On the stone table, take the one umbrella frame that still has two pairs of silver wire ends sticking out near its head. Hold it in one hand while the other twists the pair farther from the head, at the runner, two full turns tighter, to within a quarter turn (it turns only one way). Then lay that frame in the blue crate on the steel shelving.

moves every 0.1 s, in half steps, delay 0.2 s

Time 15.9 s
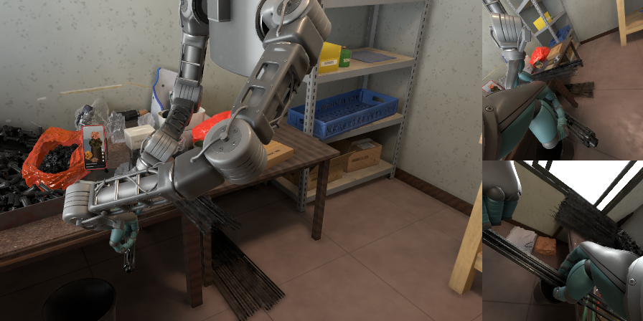C527 R420670493500600499402500481025t515524624i521564626m504564625r488565622e453614590 L428667448500600500490500401000t517461606i520450608m506456564r490458556e503585415

L498500501500402500500
L499500502500410500500
L501500504498414501500e571516502
L501500504499418502500e574542528
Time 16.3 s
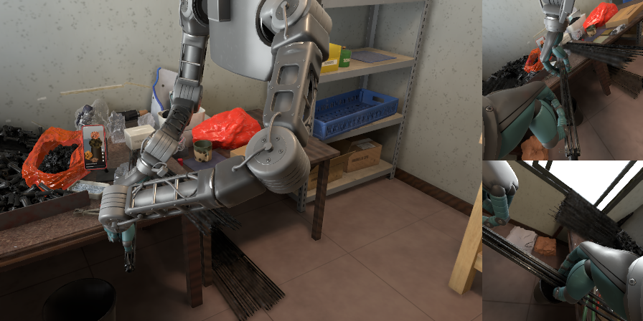C527 R420670494500600500402500481025t514524624i521564626m504564625r488565622e453613590 L427667447501600500560499420000t517461606i520450608m506455563r490457556e520585410

L499500504501420502500e571556547
R501498498500500500500 L499502504500418500500
L499500504498416501500
L499498502496424501500
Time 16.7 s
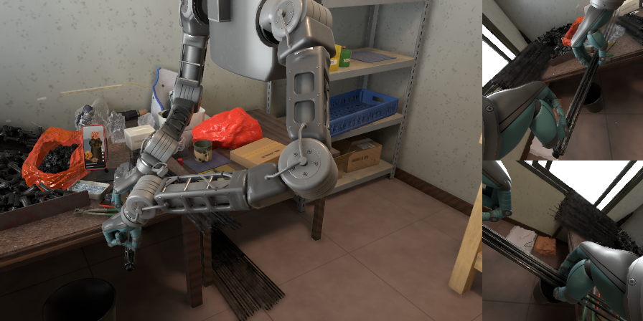C527 R420670494500600500402500481025t514524624i521564626m504564625r488565622e453614590 L428667447501600501595499469000t517461606i519450608m506455563r490457556e535594417

Rt503521494r500497499 L499500504498438501500
L499502504498458501500
hold
L499502504498496501500
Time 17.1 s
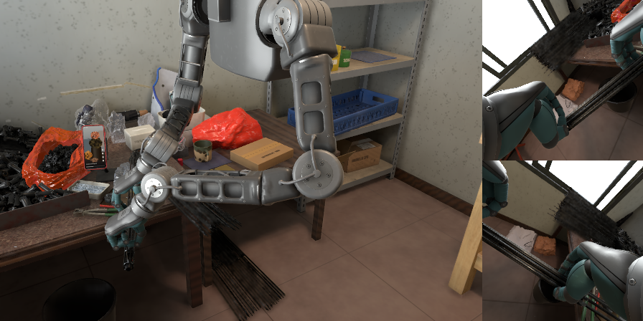C527 R420670494500600500402500481025t515524624i521564626m504564625r488565622e453614590 L428667446500600501599500515000t517461606i519449608m506455563r490457556e541603430

R501498496
hold
hold
Lt502489493i502511492
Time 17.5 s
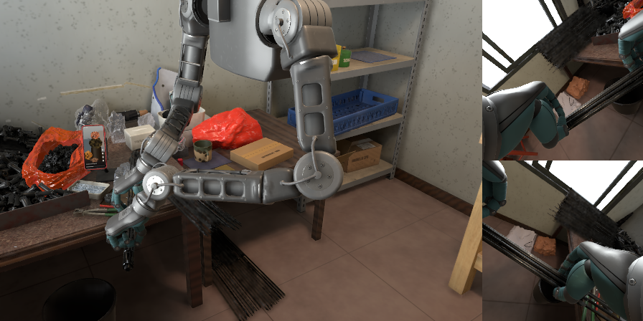C527 R420670494500600500402500481025t515524624i521564626m504564625r488565622e453614590 L428667446499600500598501518000t517461606i519449608m506455563r490457556e541604431

Lt500499500i500501500
Rt504521494 Lt500502500i500498500
Lt500504500i499496500
hold
hold
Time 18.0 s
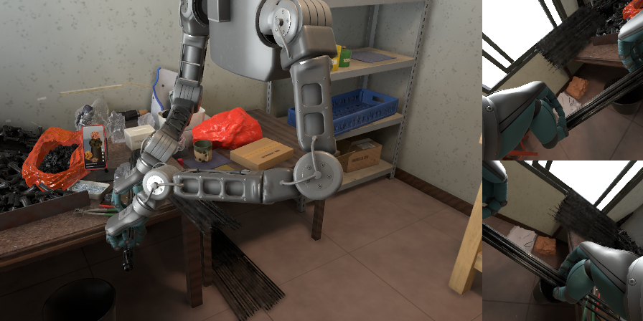C527 R420670494500600500402500481025t516524624i521564626m504564625r488565621e453614590 L428667447499600501598501517000t517463606i519447608m506455563r490457556e541604431

L500496500499512498500t500511500i499487500m500500503r500501504
L500488500499530498500t500510501i498486500m500501504r500501505
L498482501500552500500m500500507r500501505
L498480501500572500500t500503500m500500506r500501506
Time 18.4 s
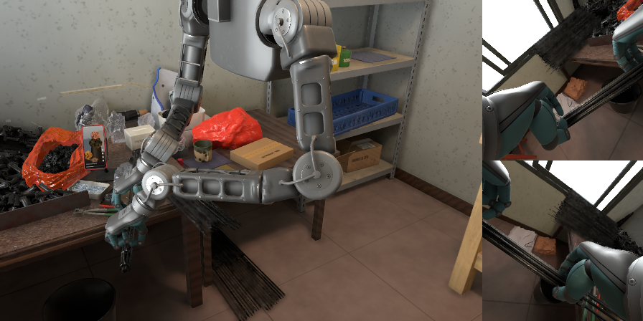C527 R420670494500600500402500481025t517524624i521564626m504564625r488564621e453614590 L428666447500600500600500507011t517472606i518436608m506456565r490458559e540602427

Rt500521495r500499500 L500480500500584500500m500500506r500501505
L500486500502586499500m500501504r500501504
L499492502502586499500e441450456
L499496502502588499500m500500502e429456467
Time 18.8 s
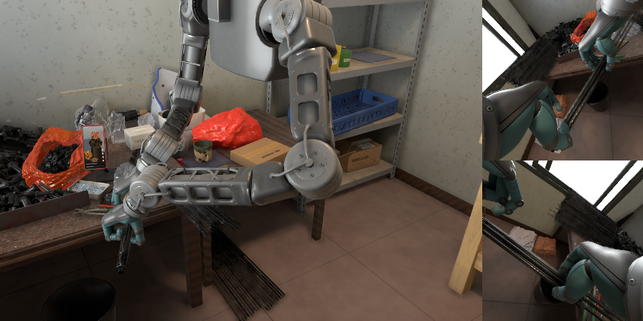C527 R420670493500600500402500481025t517524625i521564626m504564625r488564621e453614590 L428662447500600499587499451016t517475606i517431608m506456573r490460565e532590412

L498498501502592499500
L498498501502598499500
Rt499521494 L500500506502604499500
L499500504502606499500
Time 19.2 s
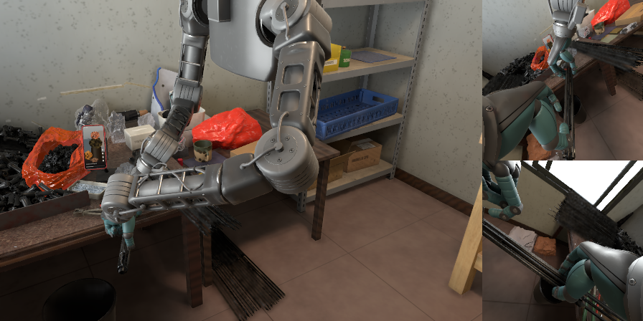C527 R420670493500600500402500481025t517524625i521564626m504564625r488564621e453614589 L428661447500600499536499407016t517475606i517431608m506456574r490460566e517584410

L501500504502606499500e401486533
L502500501500606500500
L502500501500606500500
L502504501499606498500
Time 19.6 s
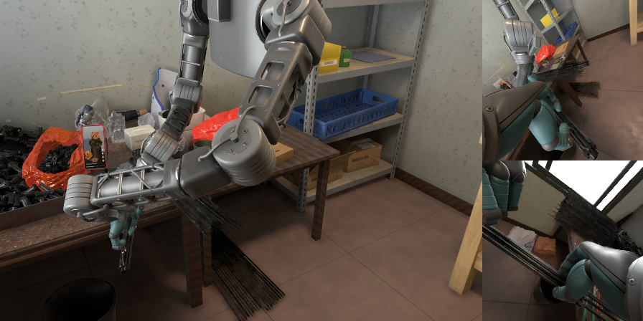C527 R420670493500600500402500481025t516524625i521564626m504564625r488564621e453613589 L428661448499600501459500409016t517475606i517431608m506456575r490460566e497582417

L502508501498606499500
L502514499498596501500e445484535
L504520499498574501500
L504524499498546499500t501495500i501505500
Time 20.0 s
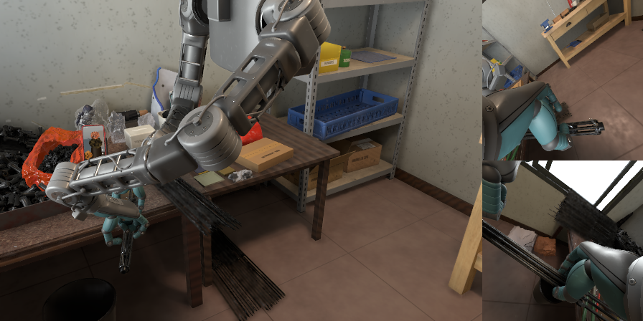C527 R420670494500600500402500481025t516524625i521564626m504564625r488564621e453614589 L428663449499600501407500463016t517475606i517431608m506456575r490460566e483579425

L502522499499520498500
L500516500i501505500
Lt500498500i501505500
Li501505500
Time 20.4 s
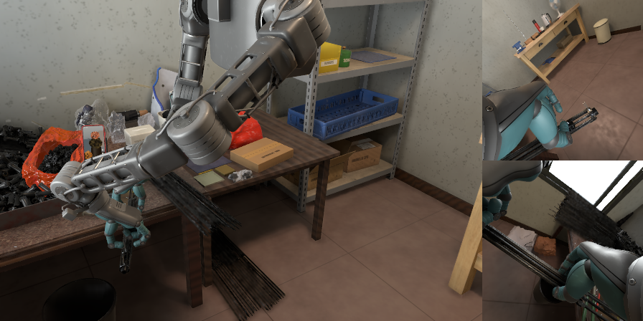C527 R420670494500600500402500481025t516524625i521564626m504564625r488564621e453614589 L429667449501600500401501483009t518471606i518436608m506456575r490460566e480580429

Lt499498500i500505500
Lt500497500i500505500
Lt500496500i500505500
Lt500496500i500505500
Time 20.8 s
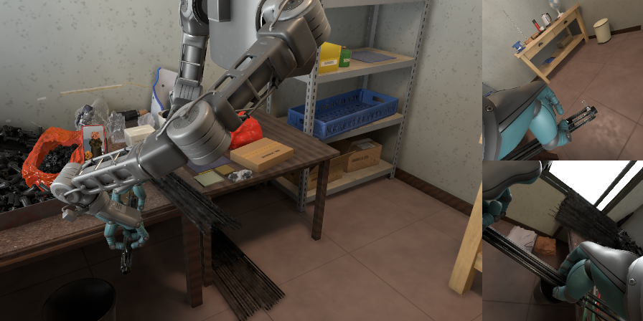C527 R420670493500600500402500481025t516524625i521564626m504564625r488564622e453614589 L429667449500600500401500483004t517468607i518442608m506456575r490460566e480580429

Lt500496500i501505500
Lt500497500
Lt500497500i500503499
Lt500497499
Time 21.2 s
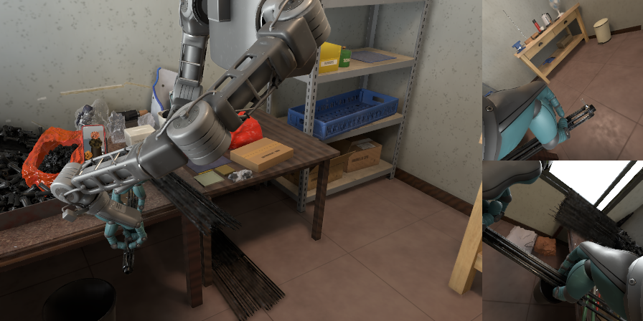C527 R420670493500600500402500481025t515524625i521564626m504564625r488565622e453614590 L429667449500600500401500483000t517464607i519448608m507456575r490460566e480580429

Lt500498498i500503498
Lt501490494i502511493m500500497r500500498
Lt503483489i504517487r500500497
Lt503480487i504518485m500500497
Lt503479486i504519484m500500497r500500497
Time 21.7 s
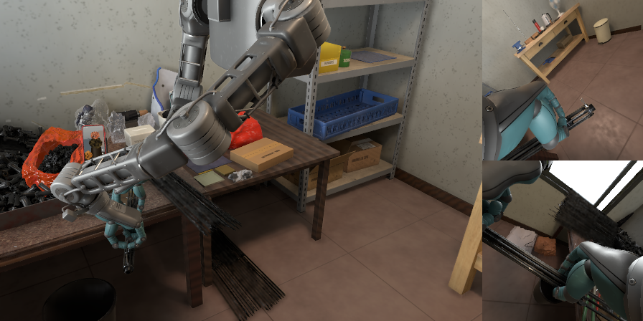C527 R420670493500600500402500481025t515524625i521564626m504564625r488565622e453614589 L429667449500600500401500483000t517462605i520450607m507456573r490460565e480580429

Li505520484m500500497r500500497
L498500501498488501500m500500497
L498500501498468501500t503483489i504517487m500500497r500500497
L498500501500442500500t502487492i503513490m500500497
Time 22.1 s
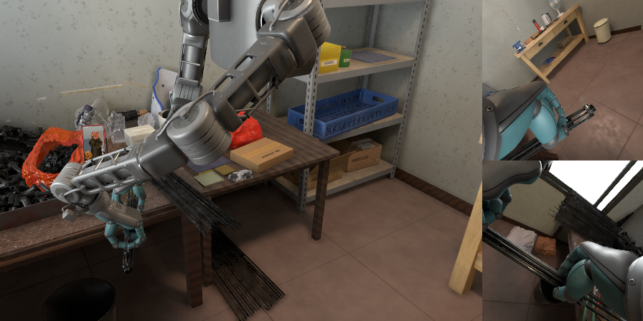C527 R420670493500600500402500481025t515524625i521564626m504564625r488565622e453614589 L429667449500600500402500480000t517462606i519451608m507456569r490460561e480580429

L498500499500414500500t502490494i502510492m500500497r500499497
L498500499500398500500m500500497e554514461
L497500497500396500500t502489494i502511492m500500497r500499498
L497498497500394500500t502487492i502513490m500499498r500499499
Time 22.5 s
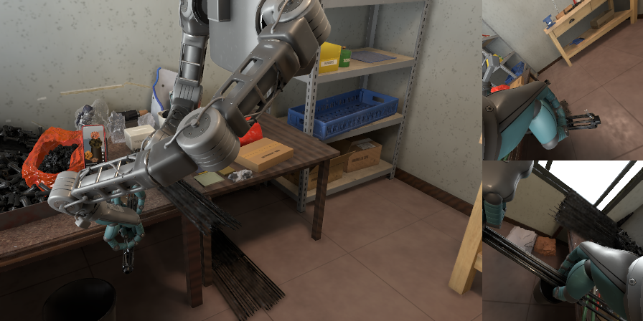C527 R420670493500600500402500481025t515524625i521564626m504564625r488565622e453614589 L428667449500600500430500429000t517462606i520451608m507456565r490459557e487583424

L498500499500394500500t503484490i503515488r500499499
L499500496498394501500t503482489i504516487m500499499r500499499e596510458
L499498496498394501500t503480487i504518485r500499499
L499498496501398502500t504479485i505519483
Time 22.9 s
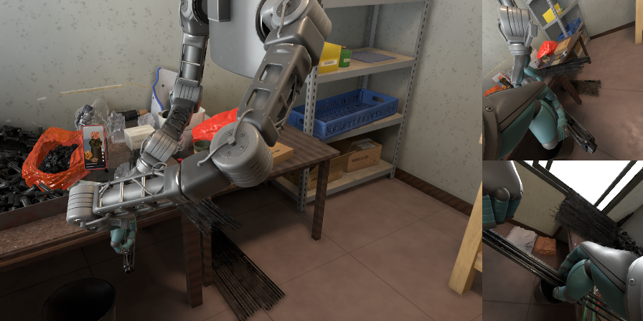C527 R420670493500600500402500481025t515524625i521564626m504564625r488565622e453614590 L427667448501600499502499400000t517462606i520451608m507455563r490458556e506586415

L501500498501402502500
Ri500488496m500494498r500497499 L502500499501406502500e579510495
L500498500501412502500e577534523
L500498500501418502500e573552547
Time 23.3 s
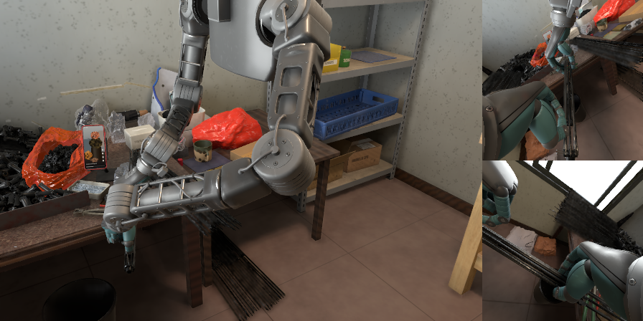C527 R420670493500600500402500481025t515524625i521564626m504564625r488565622e453614590 L427667447501600500569499428000t517462606i519451608m507455563r490457555e524587411

L500500500498418501500
L500500500498416501500
L499498498499422502500
L500498500497436503500
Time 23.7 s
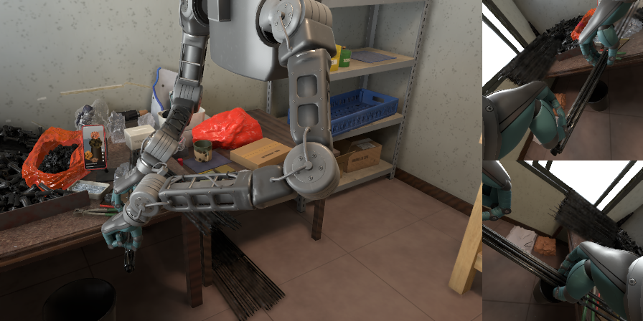C527 R420670494500600500402500481025t515524625i521564626m504564625r487565622e453614590 L428667446501600501598499482000t517462606i519451608m507455563r490457555e537597421

L500498500496454501500
L498500501498476501500
R499498498 L498500501
Lt504481488i505517485
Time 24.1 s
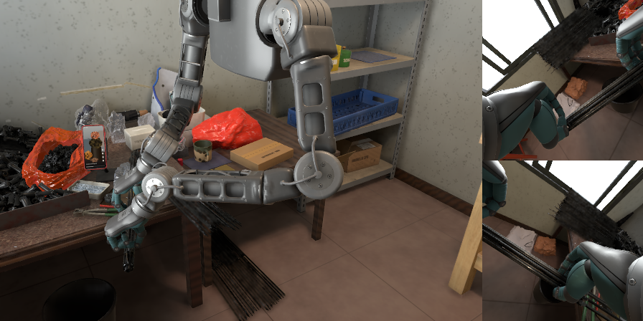C527 R420670494500600500402500481025t515524625i521564626m504564625r487565622e453614589 L428667446500600500599500517000t517462606i519450608m507455563r490457555e541604432

Rt502521494 Lt503486492i503514489m500499499r499499499
Lt502492495i502508494m500500499r500499499
Lt500498499i500502499m500501500r501500500
Lt500502500i500499501m500501501r501501501
Lt500504500i499496501r500501501
Lt500504500
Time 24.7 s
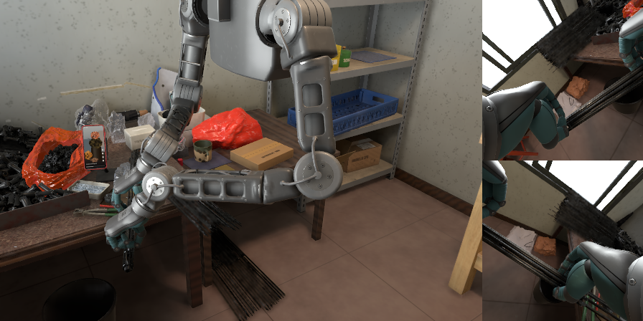C527 R420670494500600500402500481025t515524625i521564626m504564625r487565622e453614590 L428667446500600500599500517000t517463606i519450608m507455562r491457555e541605432

hold
Lt500499500i499497500m500500501r500500501
Lt501497500i500496499m500501506r500501505
L500496500500508500500t501506500i499488499
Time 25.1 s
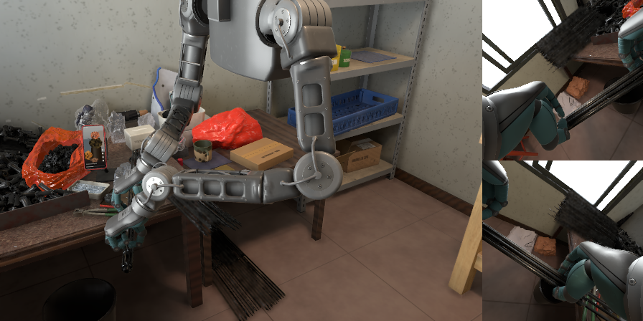C527 R420670493500600500402500481025t516524625i522564626m504564625r487564621e453614590 L428667446500600500599500517000t517466606i519446609m507455563r490457556e541605432

L500488500500526500500t500510500i498487499m499500506r500501505
L498480501500548500500m499500506r500501505
L498478501499570498500i499495500r500501505
L500480500501586498500m500500504e463442425
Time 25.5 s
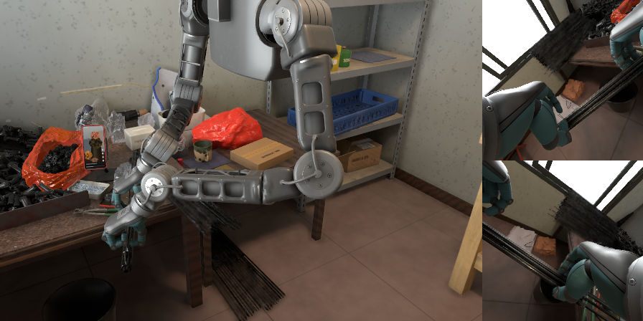C527 R420670494500600500402500481025t516524625i522564626m504564625r487564621e453614590 L428665446500600500600500498014t517473606i517433608m506456570r490459562e540600426

L500486500502588499500e455448442
L499490502502586501500e443448449
L499494504502588499500e428450457
L498498501502592499500
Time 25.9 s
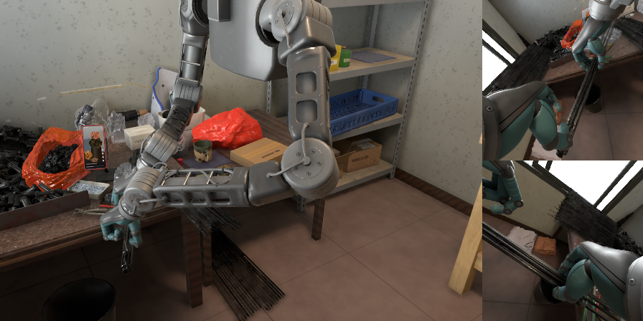C527 R420670493500600500402500481025t516524625i522564626m504564625r487564621e453613590 L428662447500600499579499439016t517475606i517431608m506456574r490459565e530589412

L499500502502598499500
L500500506502602499500
L500500506502604499500
L501500502502606499500e401486531
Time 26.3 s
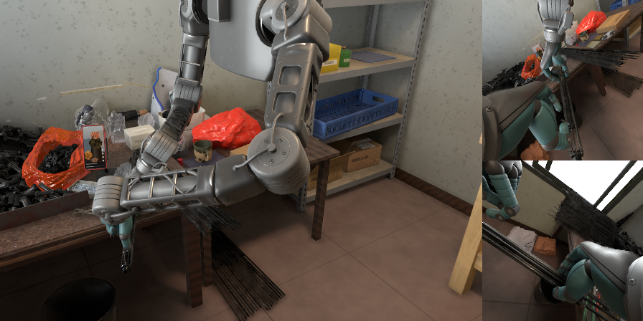C527 R420670494500600500402500481025t516524625i522564626m504564625r487564621e453614590 L428661447500600500519500402016t517475606i517431608m506456574r490459566e513585412

L501500502500606500500
L501500502500606500500
L503502503499606498500
L505506503498606499500
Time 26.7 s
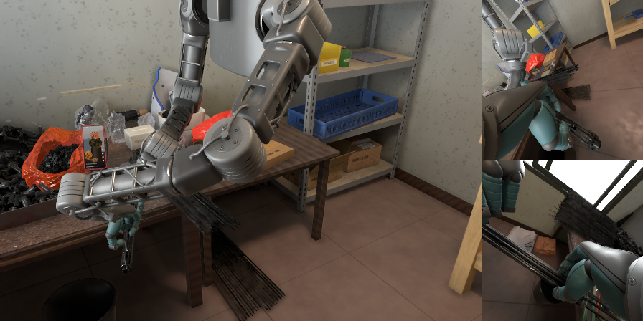C527 R420670493500600500402500481025t516524625i522564626m504564625r487564621e453614589 L428661448499600501443500418016t517475606i517431608m506456574r490459566e493583419

L504514501498598501500e445482533
L502522499498576501500
L501524498498548501500t501495500i501505500
L500520500500522500500
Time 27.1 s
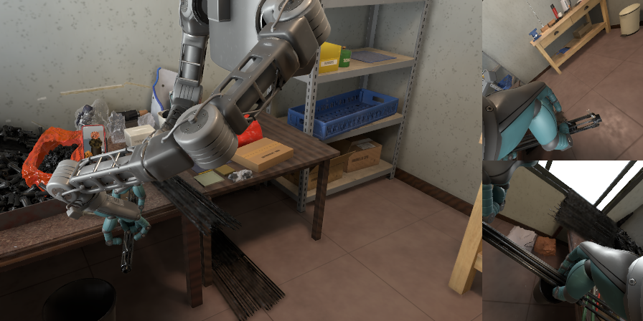C527 R420670493500600500402500481025t516524625i522564626m504564625r487564621e453614589 L428664449500600500404500473016t517475606i517431608m506456574r490459566e482579427

L500516500i501505500
L500508500t500498500i500505500
Li500505500
Lt500499500i501505500
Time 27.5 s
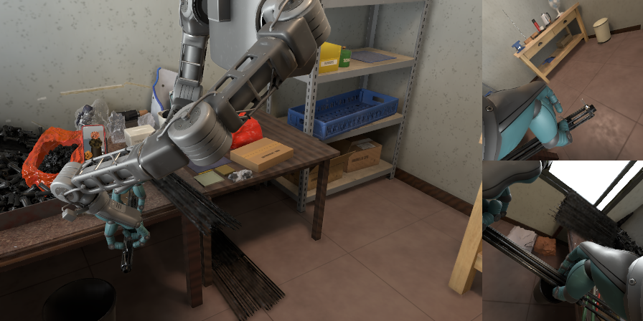C527 R420670493500600500402500481025t516524625i522564626m504564625r487564621e453614590 L429667448500600500401500483008t518470606i518437608m506456574r490459566e480580429

Lt500497500i501505500
Lt500496500i501505500
Lt500496500i500505500
Lt500497500i500505500
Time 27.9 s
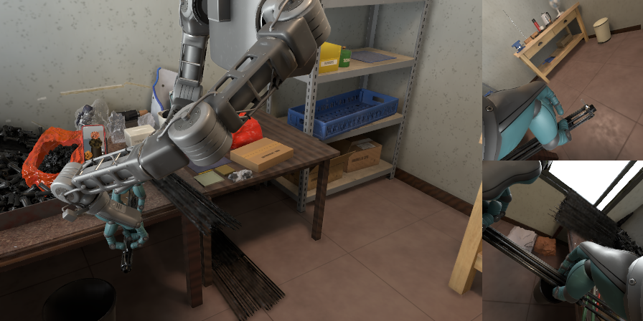C527 R420670493500600500402500481025t516524625i522564626m504564625r487564621e453614590 L429667448500600500401500483002t518467606i519443608m506456574r490459566e480580429

Lt500497500i500505499
Lt500497500
Lt500497500
Lt500500499
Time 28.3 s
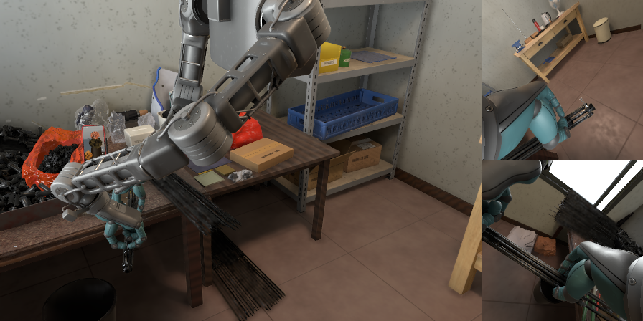C527 R420670493500600500402500481025t516524625i522564626m504564625r487564621e453614590 L429667448500600500401500483000t518463607i519448608m506456574r490459566e480580429

Lt501491494i502510494m500500498r500500499
Lt502483489i504516488m500500497r500500497
Lt503480486i505518485m500500497
Li504518485m500500497r500500497
Lt503479486i504519485m500500497r500500497
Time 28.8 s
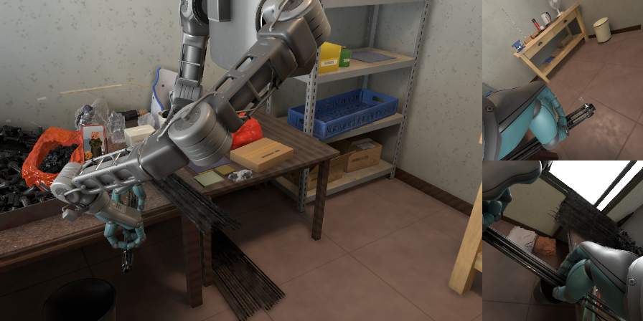C527 R420670493500600500402500481025t516524625i522564626m504564625r487564621e453614590 L429667449500600500401500483000t518462605i519450607m506456572r490459564e480580429

Lm500500497
Lm500500497r500500497
Lt503478486i504519484m500500497
L500500500500494500500m500500497r500499497
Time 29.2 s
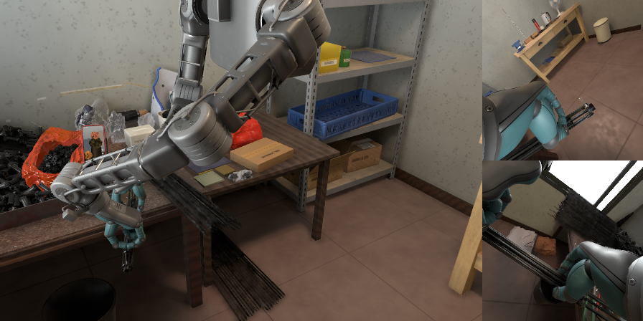C527 R420670493500600500402500481025t516524625i522564626m504564625r487564621e453614590 L429667449500600500401500483000t518461606i520451607m506456568r490459560e480580429

L498500501500474500500
L498500501500450500500t504478485i505520483m500500497r500499498
L498500499500422500500
L498500499499402498500m500499498r500499499
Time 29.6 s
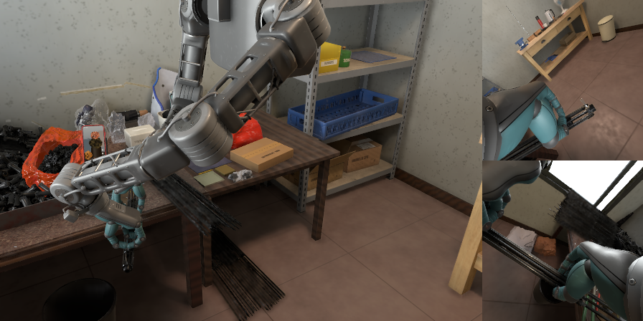C527 R420670494500600500402500481025t516524625i522564626m504564625r487564621e453614590 L428667449500600500405500470000t518460606i520451608m506456565r490458557e482581428

L497500497499396498500e561514459
L497500497498396501500
L497498497498394501500
L499498496500394500500
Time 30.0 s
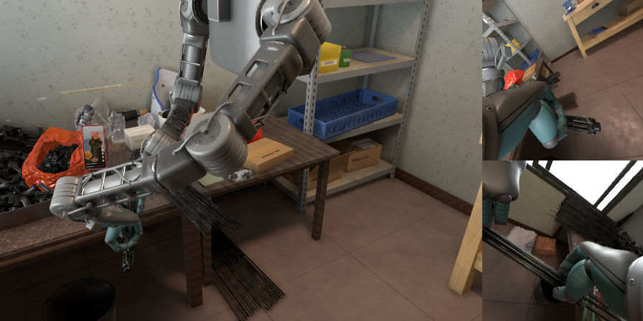C527 R420670493500600500402500481025t516524625i522564626m504564625r487564621e453614590 L427667448501600500448500414000t517460606i519451608m506455563r490457556e494585420

L499500496501394502500
L499500496501396502500e597502470
L501498496501400502500
L499498498501404502500e580508491
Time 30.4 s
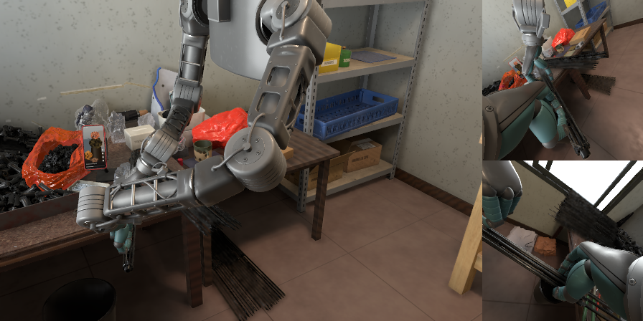C527 R420670493500600500402500481025t515524625i522564625m504564625r487564621e453614590 L427667447501600500525499403000t517460606i519451608m506455563r490457556e515587413

L500498500501410502500e580532520
L501498502499414502500e577552548
L502500499498414501500e566554559
L500500500498414501500
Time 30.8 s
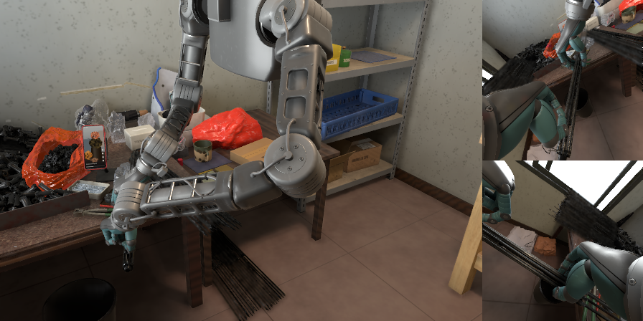C527 R420670493500600500402500481025t515524625i522563625m504564625r487564621e453613590 L427667446501600501582500442000t517460606i519451608m506455563r490457556e532593416

L499498496498418501500
L499498498498430501500
L500500500496450501500
L500500500496474501500
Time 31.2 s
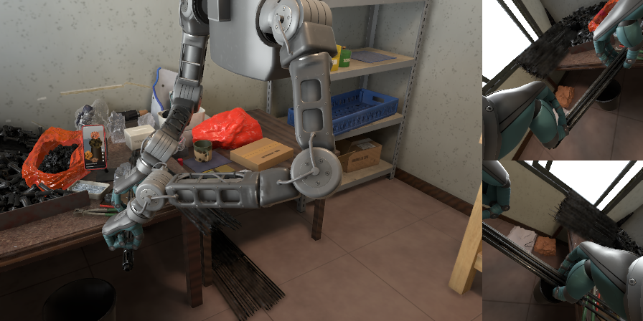C527 R420670493500600500402500481025t515524625i522564625m504564625r487564621e453613590 L428667446501600501600499500000t517460606i519451608m506455563r490457556e541603430

hold
hold
hold
hold
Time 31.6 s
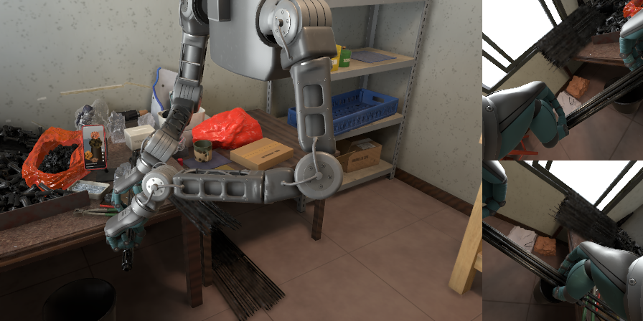C527 R420670493500600500402500481025t516524625i522564625m504564625r487564621e453613590 L428667445500600500598500518000t517460606i519451608m506455563r490457556e541606435

hold
L499500502
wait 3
Lt504480486i505519484
Lt502490495i502509494
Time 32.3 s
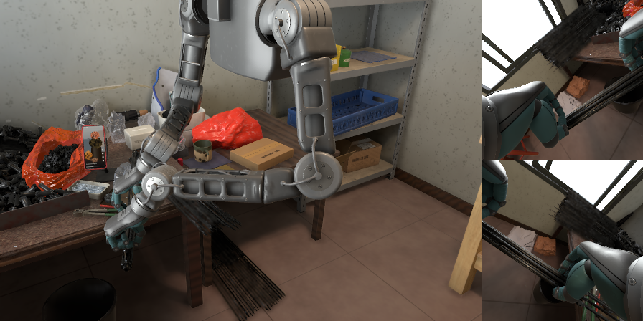C527 R420670494500600500402500481025t515524625i522564625m504564625r487564621e453613590 L428667446500600500599500517000t517460606i519451608m506455563r490457556e541606435

Lt500501500i500500501
Lt500503500i500498501
Lt500505500i499496501
hold
Lt500501500
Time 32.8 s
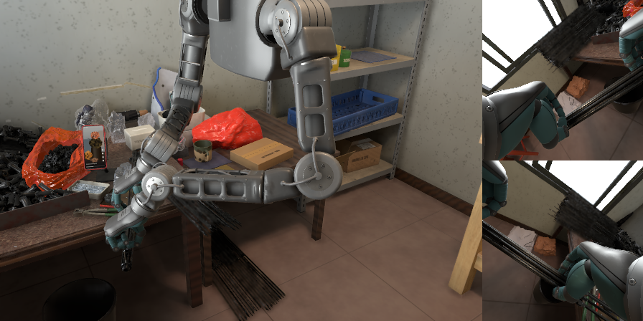C527 R420670494500600500402500481025t516524625i522564626m504564625r487564621e453613590 L428667446500600500599500517000t517464606i519449608m506455563r490457556e541606435

Lt500497500i500498500
L500500500500502500500t500498500i499496500m500500501
L498494501500514500500t500510501i498481499m500500502r500502505
L499486502500534500500i498480498m500502507r500503506
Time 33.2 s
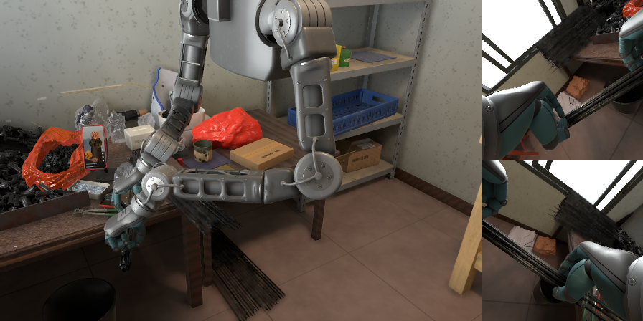C527 R420670494500600500402500481025t516524625i521564626m504564625r487564621e453613590 L428667446500600500599500517000t517463606i519446608m506455563r490457556e541606435

L499480502500558500500i498482498m500501509r500502508
Rt498520494i499486495m500495498 L499478502500578500500t500504499i499490498m500501507
L499482498500588500500t500501499i500502501m500499505r500500504e459444424
L500488500502590499500i501506501e447450442
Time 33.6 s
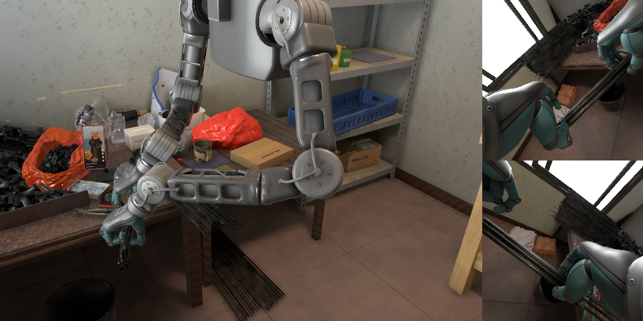C527 R421670493500600499402500481025t517525625i521564626m504564625r487564621e453613590 L427663447500600500597500476019t517474607i516424606m506457572r490460564e538597421

L499492504502590499500i501507502e432446448
L498496501502592499500m500500501e422456465
L499498496502598499500
L499500502502604499500
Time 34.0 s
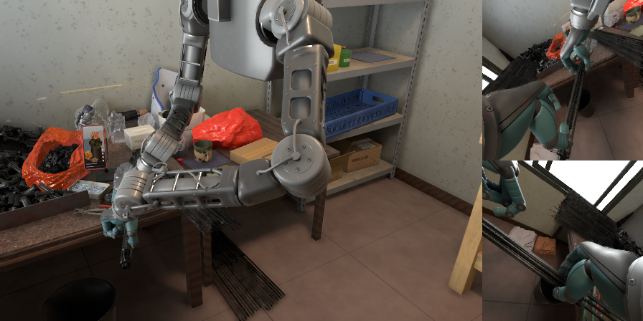C527 R420670493500600500402500481025t515524625i521563625m504564625r487564621e453614590 L427661447500600499561499421016t517475606i517431608m506456574r490460566e524587411

Rt500521494i499488496 L500500506502606499500
L502500506500606500500
L501500504500606500500
L502500501499606498500e404478536
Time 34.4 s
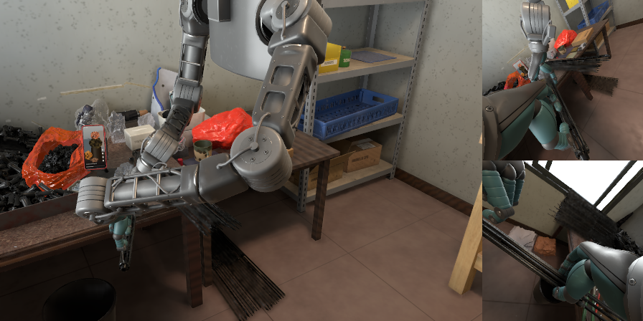C527 R420670493500600500402500481025t515524625i520564625m504564625r487564621e453614590 L427661448499600500487500401016t517474606i517431608m506456574r490460566e505586415

L502502501499606498500
L502506501498606499500
L502510501498604501500
L502516501498584501500
